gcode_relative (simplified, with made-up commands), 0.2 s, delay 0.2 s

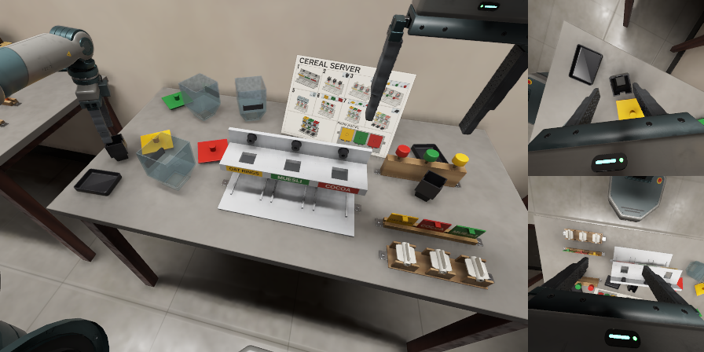R 506 -128 403, 0 0 -100, 0 100 0, 128. L 636 659 124, -8 8 -99, 82 57 -2, 78. Base. Camera 132 21 635, 64 16 -75, 24 -97 0

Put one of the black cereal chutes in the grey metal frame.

T2 G91 G1 X-0.8 Y0.8 Z0.0 A0.1 B-0.3 C0.4 S78.2
